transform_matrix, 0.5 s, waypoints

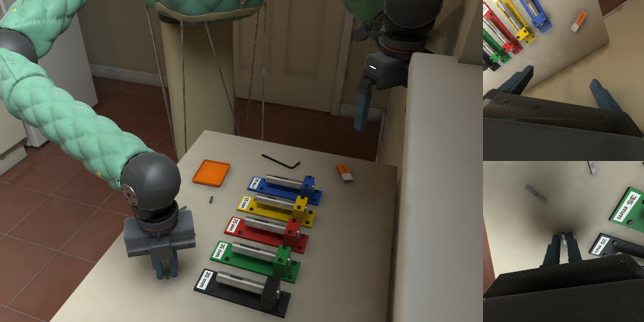R 877 -441 812, -1 0 -100, 24 97 0, 15. L 887 1 1026, 0 0 -100, 0 100 0, 110. Camera 1365 -520 1404, -73 34 -59, 43 90 0
right matrix: -0.970 0.244 -0.006 0.877 0.244 0.970 0.001 -0.441 0.006 -0.001 -1.000 0.812; gripper: 0.015
left matrix: -1.000 0.000 -0.001 0.887 0.000 1.000 0.003 0.001 0.001 0.003 -1.000 1.026; gripper: 0.110

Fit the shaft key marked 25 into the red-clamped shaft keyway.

right matrix: -0.970 0.244 -0.005 0.875 0.244 0.970 0.000 -0.440 0.005 -0.001 -1.000 0.814; gripper: 0.000
left matrix: -1.000 0.000 -0.001 0.887 0.000 1.000 0.003 0.001 0.001 0.003 -1.000 1.027
